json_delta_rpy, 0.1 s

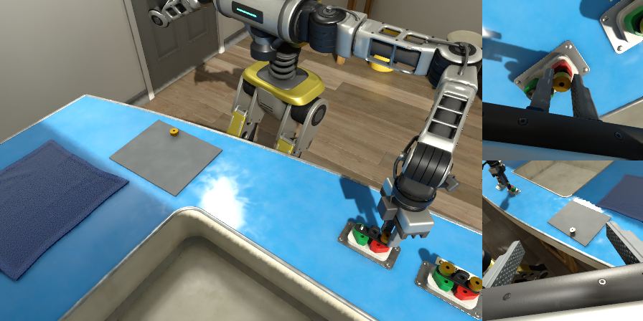R 250 -246 323, 46 77 -44, 86 -50 2, 110. L 303 599 60, 1 0 -100, 65 76 0, 24. Base. Camera 784 671 688, -48 -51 -72, -71 70 -3

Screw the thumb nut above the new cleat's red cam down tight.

{"left": {"position": {"x": 0.7, "y": -0.2, "z": -0.4}, "rotation": {"roll": 0.0, "pitch": 0.1, "yaw": -11.0}, "grip": 0.16}}
